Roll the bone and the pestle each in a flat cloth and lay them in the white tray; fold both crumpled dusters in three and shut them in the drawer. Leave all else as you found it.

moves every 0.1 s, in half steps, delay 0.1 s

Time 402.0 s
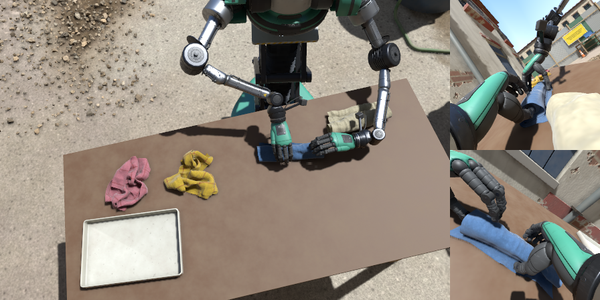C565 R535833400513596476508475403062t515509624i521585625m504586625r487586622l473588609e451761461 L564827401423563489562578509040t515481624i521426625m504426625r487425622l472423609e634800485

R502506500 L488500500
L486500500
Rt501498501 L486500500
L486500498
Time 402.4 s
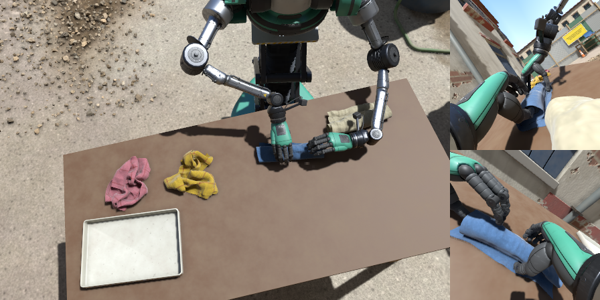C565 R535833400513596476508475403062t515508624i521585625m504586625r487586622l473588609e451761461 L561827401423563489562578509040t515481624i521426625m504426625r487425622l472423609e633801485

L488500498
L488500498
L488500500
L488500500
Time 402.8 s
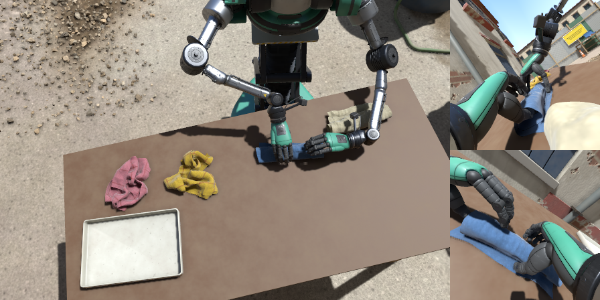C565 R535833400513596476508475403062t515508625i521585625m504586625r487586622l473588609e451761461 L559827401423563489562578509040t515481624i521426625m504426625r487425622l472423609e632801484

Rt501498500 L490500500
L492500500
Lt500499501
hold
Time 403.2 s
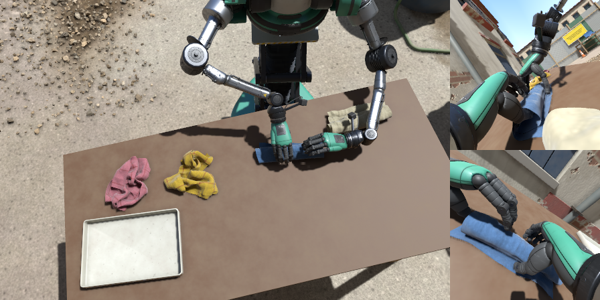C565 R535833400513596476508475403062t515508624i521585625m504586625r487586622l473588609e451761461 L557827401423563489562578509040t515481624i521426625m504426625r487425622l472423609e631802484

L498500498
hold
hold
L502500500t500500499
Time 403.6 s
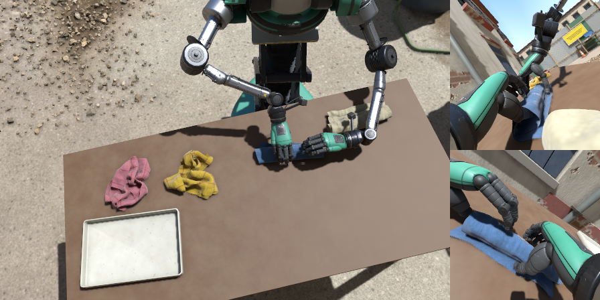C565 R535833400513596476508475403062t515508624i521585625m504586625r487586622l473588609e452761461 L556827401423563489562578509039t515480625i521426625m504426625r487425622l472423609e631802484

L508500500
L516500500e510492500
L522500498
L528498498
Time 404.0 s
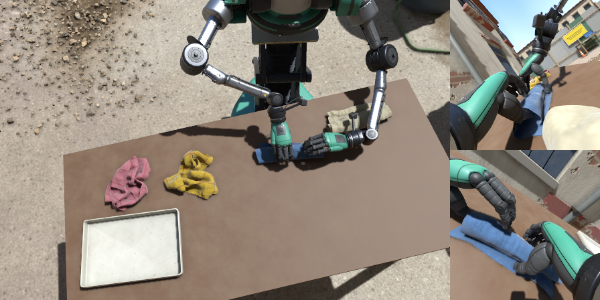C565 R535833400513596476507475403062t515508624i521585625m504586625r487586622l473588609e452761461 L558826401423563488562578509039t515480624i521426625m504426625r487425622l472423609e632801484

L532500500
L534500500
L536500500
L534498500
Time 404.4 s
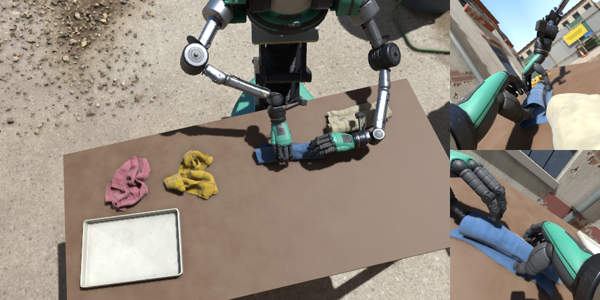C565 R535833400513596476508475403062t515508624i521585625m504586625r487586622l473588609e452761461 L565826401423562488562578509039t515480624i521426625m504426625r487425622l472423609e634800485

L534498498
L530498498
L526498498
Rt500498500 L518500500
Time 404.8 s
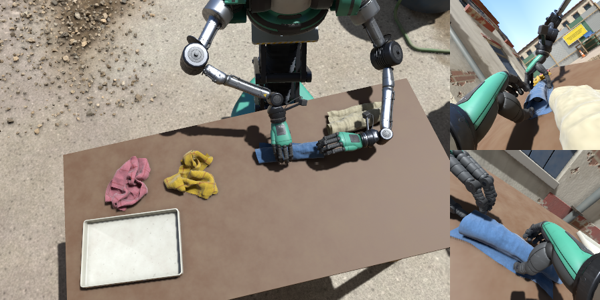C565 R535833400513596476508475403062t515508624i521585625m504586625r487586622l473588609e452761461 L571826401423562488562578509039t515480624i521426625m504426625r487425622l472423609e636799485

L512500500
hold
hold
hold
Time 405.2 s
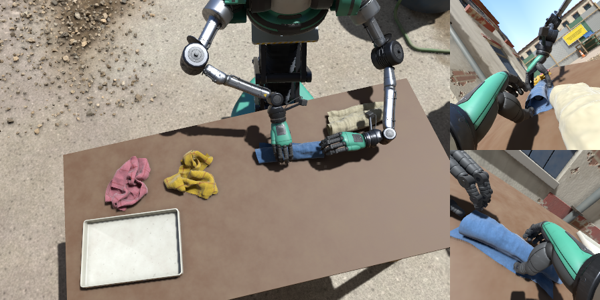C565 R535833400513596476507475403062t515508624i521585625m504586625r487586622l473588609e452761461 L573826401423562488562578509039t515480624i521426625m504426625r487425622l472423609e637799486

Rt501496500i500502500m500502500r500502500l500502500 L500496500500498498500t500503500i500497500m500497500r500497500l500497500
R500506502t501495500 L500492498502494496500t500509500i500491500m500491500r500491500l501495500
R500502502 L500484498504486492500t500514500i500487500m500486500r500487500l501489500
R500500502 L500478498506480488500l501492500e540482526
R500496502t500495500 L500470498506476484500l500496500
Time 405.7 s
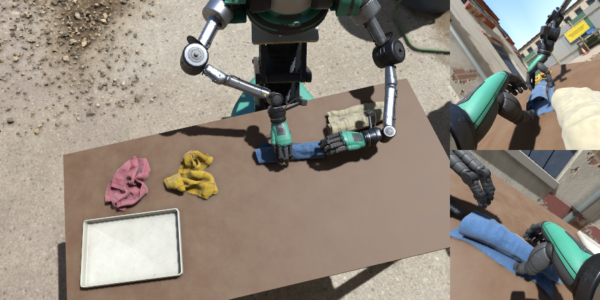C565 R535833400513596476507475403065t515508624i521587625m504588625r487588622l472590609e451761461 L573824401425565486564576513056t515488624i521417625m504417625r487417622l473416609e639798488

R500492502 L498466498506474482500i500498500r500498500l500499500
R500490500t500499500 L496464498506472480500
R498488500t500502500 L496464498508470480500l499498499
R498488500t500503500 L494468498508470482500l499498499
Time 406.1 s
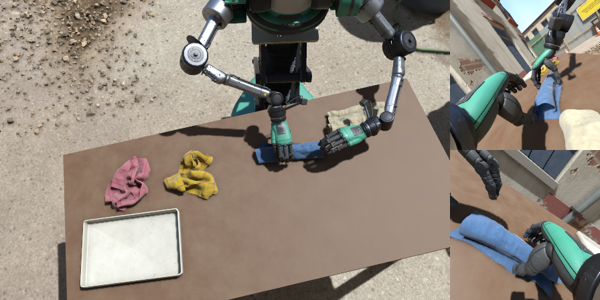C565 R535832400513596476508475403069t515503624i521587625m504588625r487588622l473590609e451761461 L573819400437574477569567528068t515495624i521412625m504411625r487411622l473412609e648792493

R496488500502498498500 L488474500510470484500
R494490502502498496500 L480484502514472486500
R490490502504496496500 L472492502518472488500
R490490504504496494500 L466502504520472492500
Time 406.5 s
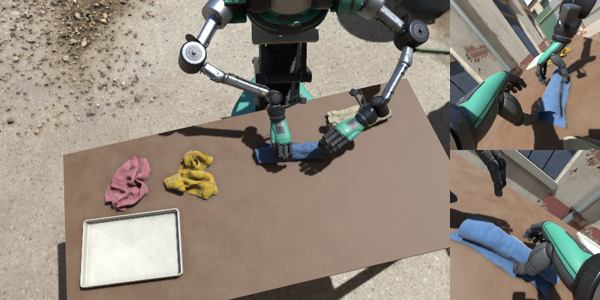C565 R535829400515596477508476403066t515506624i521587625m504588625r487588622l473590609e450759462 L572814400452583471569556547068t515495624i521412625m504411625r487411622l472410608e655781494

R488488502504494494500 L464504506520474494500
R488490504504494494500 L462506506520474494500
R488488502504494494500 L460506504520472492500
R488488502504496494500 L462510502522470492500
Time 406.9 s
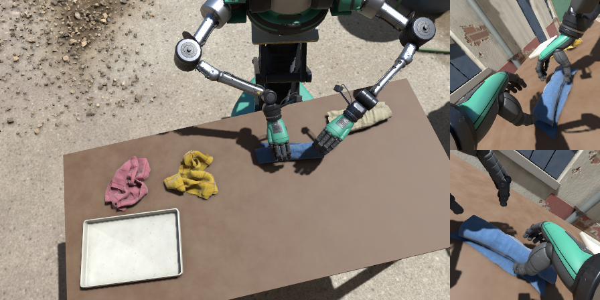C565 R532827401519596480511478403066t515506624i521587625m504588625r487588622l473590609e445758464 L565815401462589475561544566068t515495624i521412625m504411625r487411622l472410608e656774489

R488490502502496494500 L466510500520470494500
R488492504502496494500 L470512500518468496500
R488494504504496496500 L472514500516468498500
R490492502504496496500 L472516500516466500500
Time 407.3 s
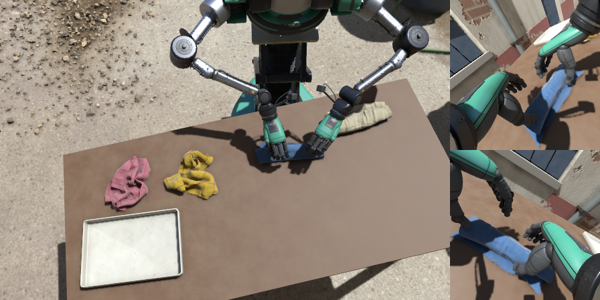C565 R530825402524596483513479403066t515506624i521587625m504588625r487588622l473590609e442757467 L558817401471594481547531582068t515495624i521412625m504411625r487411622l472410608e650780484

R490494502502496496500 L474516498514468500500
R490496502502496498500 L478518498514470500500
R490496502502498498500 L482514498512474500500
R494496502502498498500e494490504 L488512500508480500500
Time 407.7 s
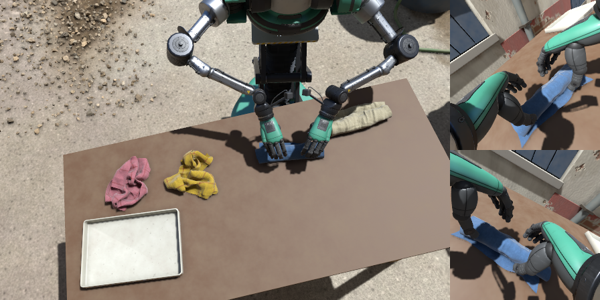C565 R528824402526595485515481403066t515506624i521587625m504588625r487588622l473590609e439756469 L553821401474595485527522594068t515495624i521412625m504411625r487411622l472410608e643786480

R496498502 L492508500504488500500
hold
hold
L500498500500500500500
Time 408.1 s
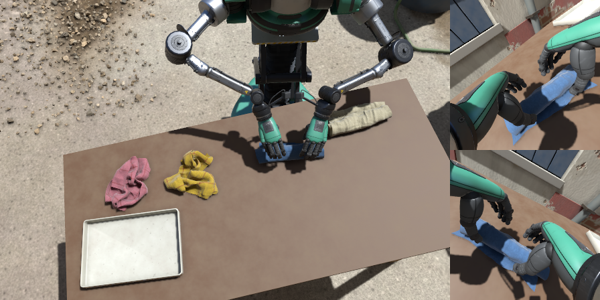C565 R527824402527595486516482403066t515506624i521587625m504588625r487588622l473590609e438755470 L551823401475596486518518597068t515495624i521412625m504411625r487411622l472410608e639788478

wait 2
R500500500502500500500t500504500i500496500m500496500r500496500l500496500 L500502500502500500500t500496500i500504500m500504500r500504500l500504501
R500504500504500500500t500505500m500499500 L500506500506500500500t500493500i500503500m500502500
R500510498510500500500t500502500i500498500m500498500r500499500l500500499 L500510500510500500500t500497500m500502500r500502500
R500516498514500500500t500503500i500498500m500499500r500499500l500501500 L500514498514500500500t500496500i500502500m500501500r500501500
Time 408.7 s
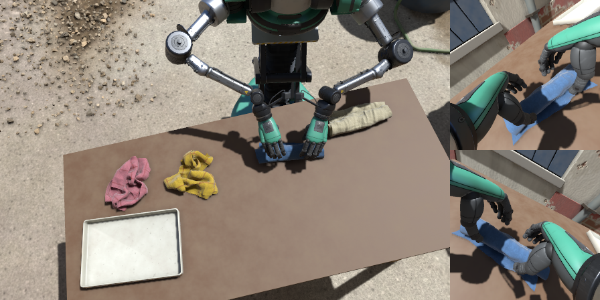C565 R527824402527595488516483403061t515509624i521584625m504585625r487585622l473586609e438755469 L551823401475596488517517597062t515492624i521415625m504414625r487414622l472413609e639788478

R500518496518500500500t500509500i500494500m500496500 L500518496518500500500t500501500i500501500m500502500
R500522498522500500500t500502500i500499500m500499500l500499500 L500520496522500500500
R500520498524500500500t499498500i500502500m500499500 L500520498522500500500t500501500
R500518498522500500500 L500518498522500500500
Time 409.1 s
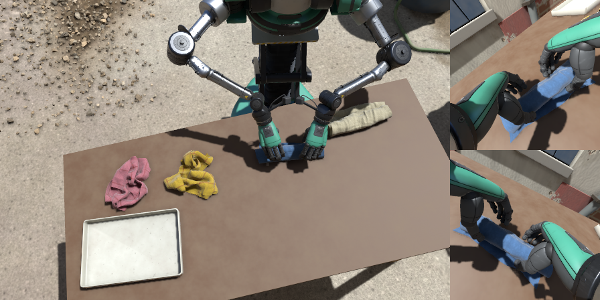C565 R527828402528596499516495401052t516515625i521580625m504583625r487584622l473586609e441753467 L551827401475597500517505598060t515490624i521416625m504415625r487415622l472413609e637788476

R500514498520500500500e520486486 L500516498520500500500
R498512498516500500500t500499500 L500512498518500500500
R500506498512500500500 L500508498512500500500
R500504500508500500500 L500504500508500500500
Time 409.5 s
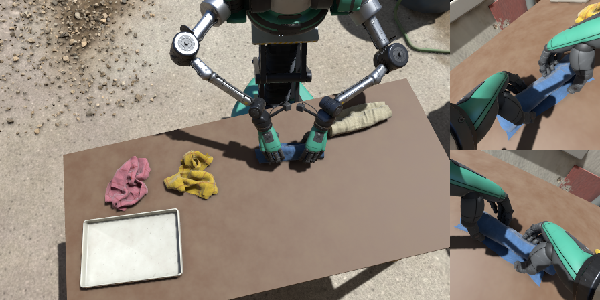C565 R527831402528595513516509402058t515511625i521583625m504583625r487584622l473586609e444751465 L551830401475596514518491598060t515491624i521416625m504416625r487415622l472413609e634788473

hold
hold
Rr500500499
hold
hold
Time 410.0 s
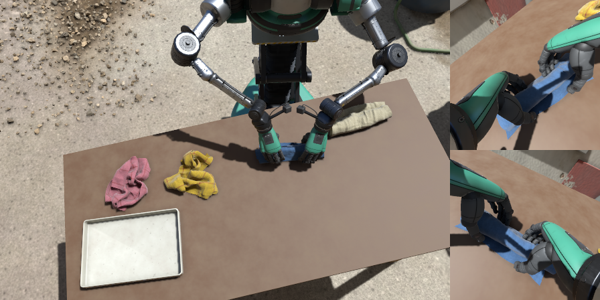C565 R527832402528595516516512402058t515511625i521583625m504583625r487583621l473586609e445751464 L551831401475595517518487598060t515490624i521416625m504416625r487415622l472413609e633787472

R500500500t500505500i500495500m500495500r500495500l500494500 Lt500495500i500505500m500505500r500505500l500505500
hold
R500502500i500495500m500495500r500495501l500494500 Lt500495500i500505500m500505500r500505500l500504500
Rt500504500i500495500m499495500r500495500l500494500 Lt500496500i500505500m500505500r500505500l500504500
Rt500504500i500495500m499495500r500495500l500494500 L500500500t500496500i500505500m500505500r500505500l500504500
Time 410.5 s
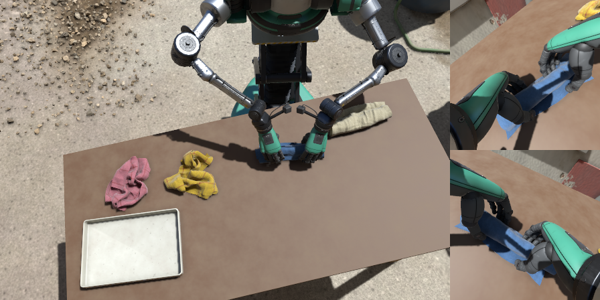C565 R527832402528595516516512402049t515515625i521579625m505579625r488579621l473580609e445751464 L551831401475595517518487598051t515486624i521420625m504420625r487420622l472418609e633787472

Rt500504500i500495500m500495500r500495500l500494500 Lt500496500i500505500m500505500r500505500l500504500
Rt500504500i500495500m500495500r500495500l500495500 Lt500496500i500505500m500505500r500505500l500504500
Rt500504500i500495500m500495500r500495500l500495500 Lt500496500i500505500m500505500r500505500l500505500
R500498502t500505500i500495500m500494500r500495500l500495500 Lt500496500i500505500m500505500r500505500
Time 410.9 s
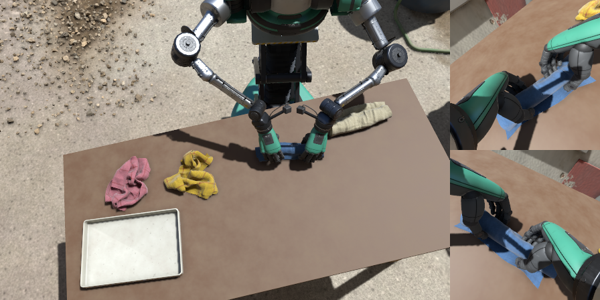C565 R527832402528595516516512402039t515519625i521574625m504573626r488573622l472572609e445751464 L551831401475595517518487598041t515482624i521425625m504426625r487426622l472423609e633787472

Rt500505500i500495500m500494500r500495500l500495500 Lt500495500i500506500m500505500r500505500l500505500
Rt500506500i500494500m500494500r500495500l500495500 Li500507500m500506500r500505500l500505500
Rt500502499i500493499m500493499r500495500l500495500 Lt500499499i500507499m500506499r500506500l500505500
Ri500492499m500492499r500495500l500495500 Li500509499m500507499r500506500l500505500
